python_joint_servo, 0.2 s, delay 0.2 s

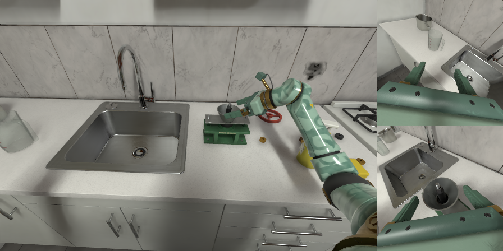R joints 23 45 17 93 -133 89 -60, 551 -461 1045, 73 37 -57, 46 -89 1, 110. L joints 52 46 -25 129 67 -116 -96, 545 287 1170, 86 7 -50, 9 -100 1, 72. Torso joints 351. Base. Head -28 38. Camera 138 -40 1400, 70 -36 -62, -46 -89 0
right.servo_j([0.407, 0.791, 0.295, 1.627, -2.329, 1.555, -1.044])
right.gripper.move(0.110)
left.servo_j([0.899, 0.796, -0.429, 2.258, 1.168, -2.020, -1.675])
left.gripper.move(0.072)
torso.move(0.351)
base.move(0.000, 0.000, 0.000)
head.move(-0.482, 0.665)

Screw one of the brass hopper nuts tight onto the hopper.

right.servo_j([0.301, 0.867, 0.432, 1.708, -2.265, 1.633, -1.047])
left.servo_j([0.899, 0.796, -0.430, 2.257, 1.167, -2.019, -1.675])
